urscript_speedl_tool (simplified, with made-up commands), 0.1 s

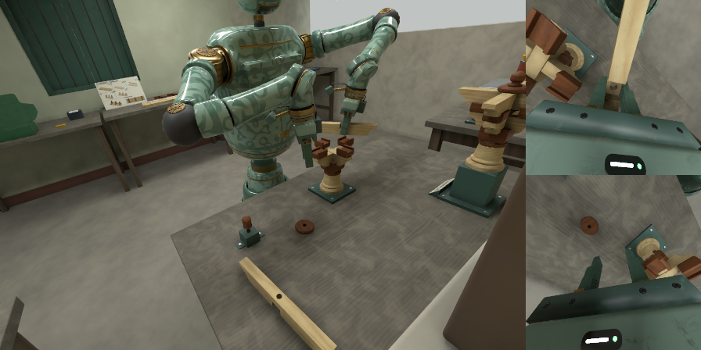R 94 313 615, 9 100 0, 1 0 100, 43. L 264 325 841, -18 98 9, 45 0 89, 24. Base. Camera 510, -6 50 87, 99 11 0

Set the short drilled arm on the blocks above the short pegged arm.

right: speedl(in_tool([0.115, -0.201, 0.066, 0.11, -0.10, 0.62]), a=5)
right: rq_move(162)
left: speedl(in_tool([0.042, -0.167, -0.103, -0.09, -0.05, 0.69]), a=5)
left: rq_move(254)
set_base([0.000, 0.000, 0.00])
